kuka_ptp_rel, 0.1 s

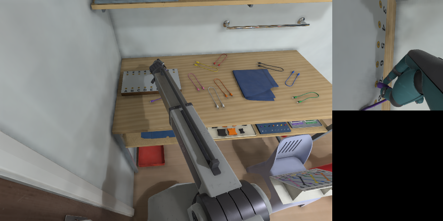R joints -13 82 249 -30 -32 -20, 921 121 885, 42 -56 -72, 81 59 1, 0, tips 12 40 122, 16 60 122, 6 35 80, -8 30 72, -18 31 64. Torso joints 635. Base. Head -5 53. Camera 27 166 1606, 60 -5 -80, -8 -100 0

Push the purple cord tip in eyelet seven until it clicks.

; hold
